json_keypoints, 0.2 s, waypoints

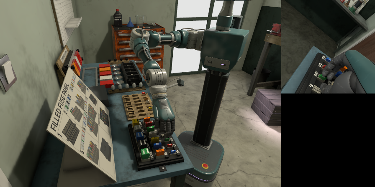R 627 -4 67, 6 5 -100, 65 75 8, 13, tips 15 33 124, 23 61 125, 7 61 125, -10 40 66, -21 40 59. Camera 1115 226 556, -70 -51 -51, -59 81 0
{"arm": {"points": [620.6, -10.3, 187.0, 616.4, -16.3, 66.1, 638.1, 8.8, 68.6], "thumb": [14.7, 32.7, 124.0], "index": [23.4, 61.0, 125.4], "middle": [6.7, 60.8, 125.3], "ring": [-10.2, 40.5, 65.8], "little": [-21.3, 39.7, 58.7]}}

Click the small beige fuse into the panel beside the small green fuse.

{"arm": {"points": [562.5, -77.8, 189.3, 558.3, -83.9, 68.4, 579.5, -58.6, 70.9], "thumb": [14.8, 33.2, 124.0], "middle": [6.6, 59.9, 125.3], "ring": [-10.2, 40.5, 65.4], "little": [-21.3, 38.6, 59.6]}}
